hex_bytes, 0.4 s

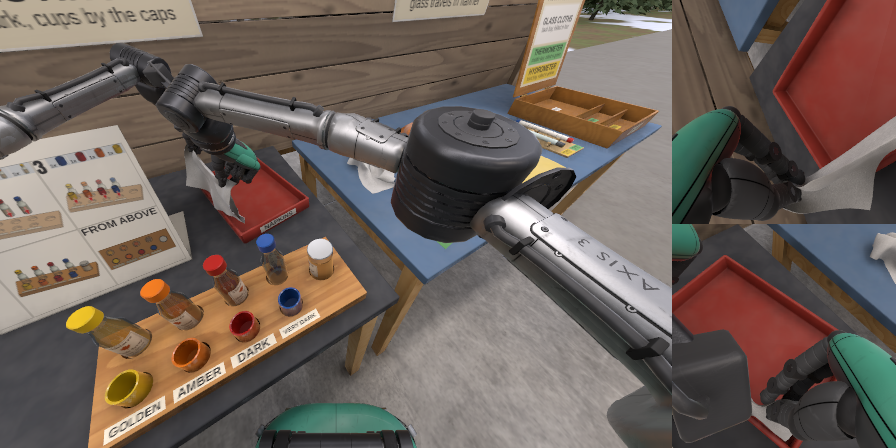R -244 298 407, -49 87 -2, 49 30 82, 0, tips 17 42 125, 28 50 125, 7 51 127, -11 43 56, -22 42 51. L -369 294 551, -56 82 13, -60 -29 -74, 0, tips 14 -38 126, 24 -47 125, 7 -48 126, -10 -44 55, -22 -42 51. Base. Head 0 38. Camera 449, 0 73 68, 100 0 0

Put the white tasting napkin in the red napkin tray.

7C98A58107B67FF7E8FEE80080080080080080080080080080080080080080080082C76181483C80E7DAFFF800800800800800800800800800800800800800800800800800800800800
